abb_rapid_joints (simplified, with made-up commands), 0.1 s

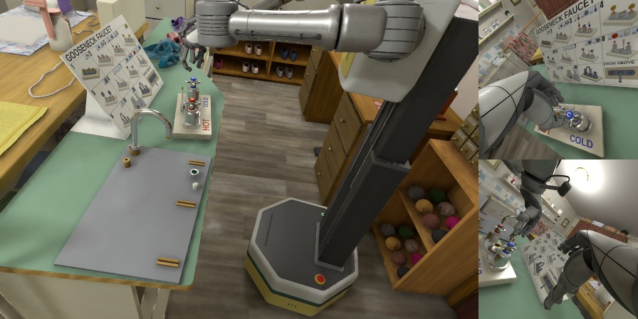R joints 59 66 -87 87 21 31 52, 699 -210 1031, 27 55 -79, 35 70 62, 104, tips 9 -10 133, 25 112 135, 6 113 135, -11 113 131. L joints 81 18 -82 94 60 -112 145, 631 -32 1017, 0 0 -100, -57 -82 0, 27, tips 15 -29 134, 25 -72 135, 7 -72 135, -11 -43 71. Torso joints 814. Base. Camera 266 935 1479, 11 -75 -66, -96 -25 12
T_ROB_R: MoveAbsJ [58.7,65.8,-86.9,87.2,21.1,30.9,51.7], v10, fine, tool0;
T_ROB_R: g_MoveTo 103.7;
T_ROB_R: Set_thumb [8.8,-10.0,133.1];
T_ROB_R: Set_index [24.9,112.3,134.9];
T_ROB_R: Set_middle [6.5,112.7,135.3];
T_ROB_R: Set_ring [-11.4,113.2,131.3];
T_ROB_L: MoveAbsJ [81.1,17.6,-82.4,93.7,60.1,-111.7,145.3], v10, fine, tool0;
T_ROB_L: g_MoveTo 27.3;
T_ROB_L: Set_thumb [15.0,-28.9,134.4];
T_ROB_L: Set_index [25.2,-72.5,135.4];
T_ROB_L: Set_middle [7.2,-72.3,134.9];
T_ROB_L: Set_ring [-10.8,-43.3,71.2];
Set_torso [814.5];
Set_base [0.0,0.0,0.0];

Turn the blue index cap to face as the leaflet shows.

T_ROB_R: MoveAbsJ [58.6,65.8,-86.9,87.1,21.1,31.0,51.6], v10, fine, tool0;
T_ROB_R: Set_thumb [8.8,-9.9,133.1];
T_ROB_R: Set_index [24.9,112.2,134.9];
T_ROB_R: Set_middle [6.5,112.7,135.4];
T_ROB_R: Set_ring [-11.4,113.0,131.4];
T_ROB_L: MoveAbsJ [82.6,17.0,-87.9,92.3,62.0,-106.5,147.4], v300, fine, tool0;
T_ROB_L: Set_thumb [15.1,-29.0,134.5];
T_ROB_L: Set_ring [-11.2,-43.2,70.5];
Set_torso [815.5];
Set_base [-0.1,0.1,0.0];
